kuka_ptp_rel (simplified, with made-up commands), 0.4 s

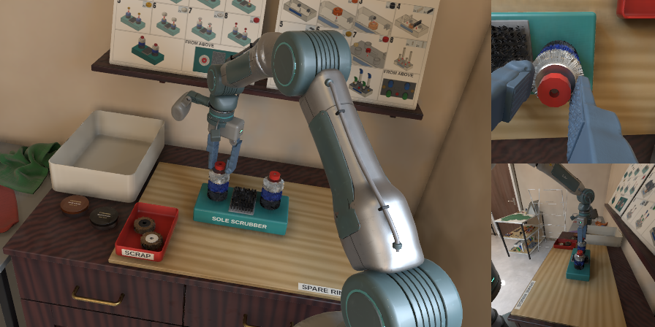R joints -25 49 74 2 55 47, 646 294 172, 3 4 -100, 39 92 5, 37. Torso joints 329. Camera -409 270 855, 84 -5 -54, 1 -99 11

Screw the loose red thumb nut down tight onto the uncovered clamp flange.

PTP_REL {A1 -0.04, A2 -0.60, A3 1.14, A4 1.06, A5 1.34, A6 -46.13}
